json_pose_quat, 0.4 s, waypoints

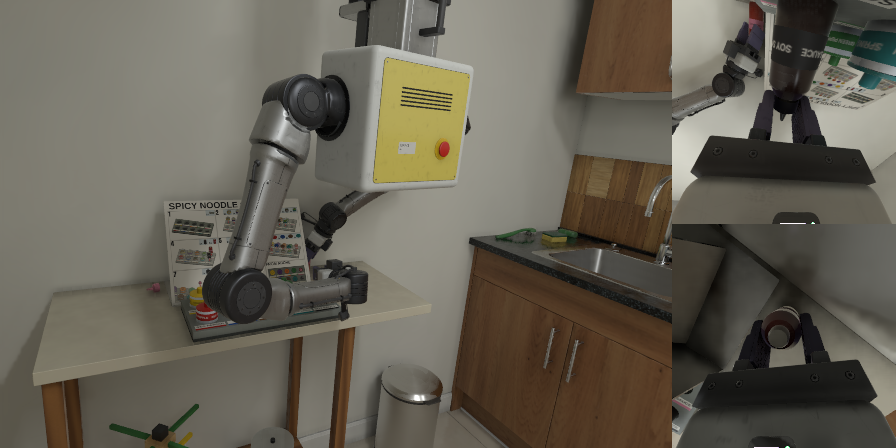R 473 -121 62, 38 27 -88, 58 -82 -1, 38. L 196 22 116, 97 -18 -16, 18 98 0, 25. Base. Camera -695 699 537, 76 -61 -24, -61 -79 8
{"right": {"position": [0.473, -0.121, 0.062], "rotation": [0.076, -0.925, -0.293, -0.229], "gripper": 0.038}, "left": {"position": [0.196, 0.022, 0.116], "rotation": [0.644, 0.068, 0.760, -0.059], "gripper": 0.025}, "base": [0.000, 0.000, 0.000]}

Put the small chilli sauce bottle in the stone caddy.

{"right": {"rotation": [0.075, -0.925, -0.293, -0.228], "gripper": 0.035}, "left": {"position": [0.196, 0.023, 0.126], "rotation": [0.638, 0.068, 0.765, -0.059], "gripper": 0.015}}
